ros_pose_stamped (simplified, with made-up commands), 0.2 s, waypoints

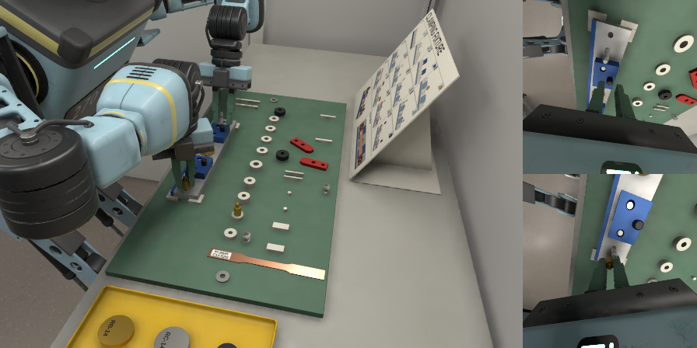R 364 -149 872, 0 0 -100, 86 51 0, 13. L 381 61 896, 1 -30 -95, 100 1 1, 19. Base. Camera 633 -755 1385, -15 78 -61, 98 21 3
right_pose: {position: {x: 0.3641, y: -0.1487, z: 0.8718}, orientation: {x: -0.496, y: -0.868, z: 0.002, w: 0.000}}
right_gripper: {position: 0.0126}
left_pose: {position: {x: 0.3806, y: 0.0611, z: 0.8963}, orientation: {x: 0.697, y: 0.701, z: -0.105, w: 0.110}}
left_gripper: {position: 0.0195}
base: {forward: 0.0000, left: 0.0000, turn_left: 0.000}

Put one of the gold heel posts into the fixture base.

right_pose: {position: {x: 0.3640, y: -0.1489, z: 0.8652}, orientation: {x: -0.496, y: -0.868, z: 0.002, w: 0.000}}
right_gripper: {position: 0.0000}
left_pose: {position: {x: 0.3896, y: 0.0669, z: 0.9039}, orientation: {x: 0.681, y: 0.717, z: -0.104, w: 0.102}}
base: {forward: -0.0001, left: 0.0002, turn_left: 0.000}
